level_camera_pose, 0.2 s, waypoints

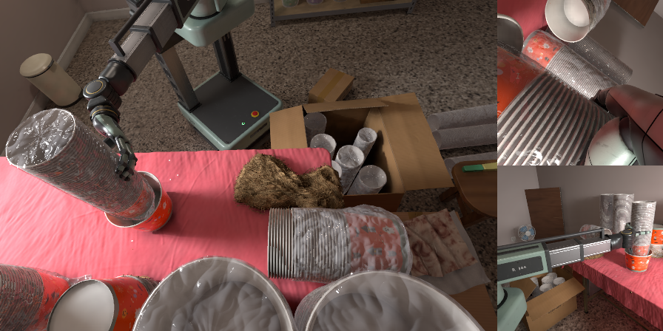R -410 467 264, -28 -1 -96, 96 1 -28, 96, tips 15 -15 120, 22 116 117, 5 117 118, -11 116 116. Camera 1450, -12 87 48, 99 13 0
R397617316472499404596501472096t500500500i500500500m500500500r500500500

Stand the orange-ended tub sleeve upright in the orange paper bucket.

R398619316472499404596501472096t495533505i499485505m500488503r500493502
